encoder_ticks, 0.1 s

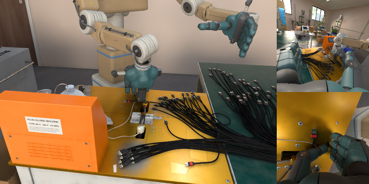R joints 32 7 58 22 -109 -145, 480 -187 793, -36 19 -91, -81 42 41, 10, tips 0 4 171, 43 40 183, 14 40 183, -14 40 183, -43 40 183. L joints 40 19 47 105 -82 8, 662 94 1052, 18 -98 -7, -96 -19 20, 156, tips 0 97 180, 43 -93 183, 14 -93 183, -14 -93 183, -43 -93 183. Torso joints 615. Camera 1154 -707 1240, -71 54 -45, 61 80 1
2416,2128,2710,2298,812,397,10,0,4,171,43,40,183,14,40,183,-14,40,183,-43,40,183,2499,2269,2577,3247,1117,2143,156,0,97,180,43,-93,183,14,-93,183,-14,-93,183,-43,-93,183,615

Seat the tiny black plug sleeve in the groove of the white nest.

2416,2128,2710,2299,811,397,14,0,-1,173,43,40,183,14,40,183,-14,40,183,-43,40,183,2499,2269,2578,3247,1117,2144,156,0,97,180,43,-93,183,14,-93,183,-14,-93,183,-43,-93,183,614
